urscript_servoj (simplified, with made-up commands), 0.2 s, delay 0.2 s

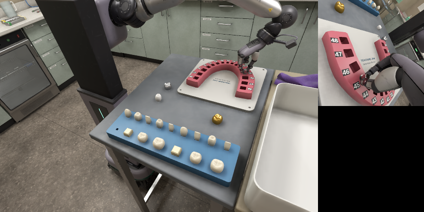R joints 140 63 -61 48 0 -98 157, 125 -618 56, 0 0 -100, -53 85 0, 1, tips 13 30 105, 13 49 105, 6 38 53, -8 36 46. Torso joints 772. Base. Camera -553 -708 477, 58 46 -67, 52 -84 -13
servoj([2.4387, 1.0932, -1.0692, 0.8371, 0.0066, -1.7084, 2.7404])
rq_move(253)
set_thumb([0.013, 0.030, 0.105])
set_index([0.013, 0.049, 0.105])
set_middle([0.006, 0.038, 0.053])
set_ring([-0.008, 0.036, 0.046])
set_torso([0.772])
set_base([0.000, 0.000, 0.0000])

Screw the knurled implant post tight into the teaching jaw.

servoj([2.4399, 1.0967, -1.0718, 0.8284, 0.0069, -1.7127, 2.7382])
rq_move(243)
set_thumb([0.013, 0.027, 0.105])
set_index([0.013, 0.051, 0.106])
set_ring([-0.008, 0.036, 0.047])
set_base([0.000, 0.000, -0.0001])
